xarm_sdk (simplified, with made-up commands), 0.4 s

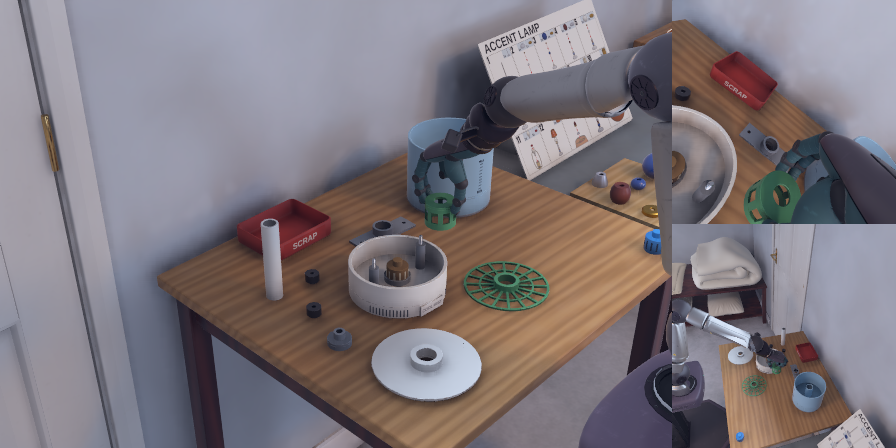R 563 -56 118, 0 0 -100, 100 0 0, 46, tips 15 17 124, 24 78 126, 6 78 125, -10 42 56, -22 42 51. Base. Camera -273 967 867, 63 -59 -52, -69 -72 -2
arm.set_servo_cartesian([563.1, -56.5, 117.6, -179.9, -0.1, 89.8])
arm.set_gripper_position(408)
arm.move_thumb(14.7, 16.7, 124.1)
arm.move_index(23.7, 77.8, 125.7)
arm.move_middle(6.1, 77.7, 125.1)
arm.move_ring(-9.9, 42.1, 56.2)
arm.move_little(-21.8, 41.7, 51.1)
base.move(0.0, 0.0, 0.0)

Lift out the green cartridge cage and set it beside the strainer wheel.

arm.set_servo_cartesian([565.2, -84.7, 47.5, -179.9, 0.0, 89.8])
arm.set_gripper_position(276)
arm.move_thumb(15.6, 34.6, 120.5)
arm.move_index(22.7, 68.4, 124.5)
arm.move_middle(6.1, 68.4, 123.1)
arm.move_ring(-10.0, 42.4, 56.2)
arm.move_little(-21.1, 40.8, 51.6)
base.move(0.0, 0.1, 0.0)
